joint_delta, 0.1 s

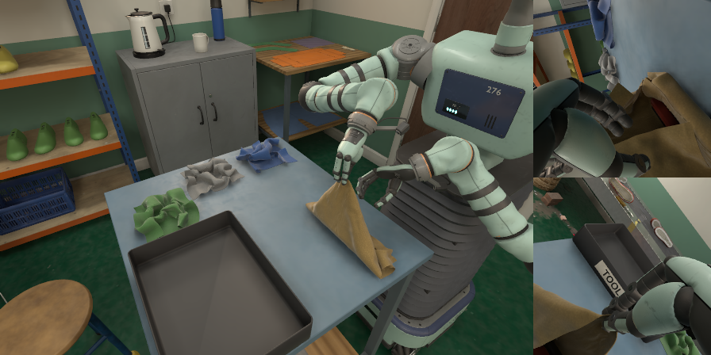R joints 69 39 -47 121 71 -113 98, 508 -35 162, 16 4 -99, 95 28 17, 0, tips 13 35 105, 19 41 105, 4 39 106. L joints 36 22 -43 133 34 -93 -5, 443 3 100, 78 10 -61, -13 99 0, 30, tips 12 -18 104, 18 -61 105, 4 -61 105. Torso joints 201. Base. Camera 935 335 576, -41 -68 -60, -85 52 -1

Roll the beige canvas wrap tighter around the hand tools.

R500500500500500500500501t502525489i496485492m500493496 L506487480467448537492500t500500500i500500499m500500500
